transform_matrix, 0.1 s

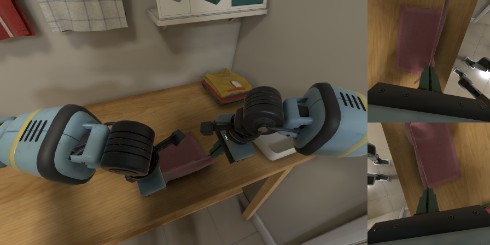R 483 -90 110, 20 29 -94, 90 33 30, 2. L 416 72 105, 31 -6 -95, -88 -39 -26, 2. Base. Head 0 45. Camera 192 0 522, 71 0 -71, 0 -100 0
right matrix: -0.394 0.897 0.202 0.483 0.899 0.330 0.290 -0.090 0.193 0.295 -0.936 0.110; gripper: 0.002
left matrix: 0.354 -0.884 0.305 0.416 -0.920 -0.388 -0.055 0.072 0.167 -0.261 -0.951 0.105; gripper: 0.002
base: 0.000 0.000 0.000
head: -0.001 0.784

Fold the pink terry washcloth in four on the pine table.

right matrix: -0.395 0.903 0.166 0.502 0.898 0.343 0.275 -0.083 0.191 0.258 -0.947 0.114
left matrix: 0.371 -0.893 0.256 0.432 -0.912 -0.402 -0.078 0.077 0.172 -0.205 -0.964 0.107; gripper: 0.001
